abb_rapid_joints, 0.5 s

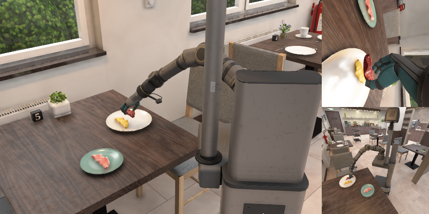R joints -36 63 19 68 46 26 -136, 401 516 89, 41 32 -85, -62 78 -1, 31, tips 13 15 105, 18 60 105, 3 57 105. Torso joints 557. Camera -937 220 806, 88 9 -46, 9 -100 -2
MoveAbsJ [-36.5,62.6,19.4,68.4,45.5,26.4,-135.8], vmax, fine, tool0;
g_MoveTo 31.0;
Set_thumb [12.5,14.8,104.7];
Set_index [17.8,59.7,105.3];
Set_middle [3.1,57.2,104.9];
Set_torso [557.3];

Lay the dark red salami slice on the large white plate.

MoveAbsJ [-35.5,79.0,16.6,46.8,42.0,34.6,-135.2], vmax, fine, tool0;
g_MoveTo 16.5;
Set_thumb [12.7,18.5,104.4];
Set_index [17.8,57.7,105.3];
Set_middle [3.1,57.4,104.8];
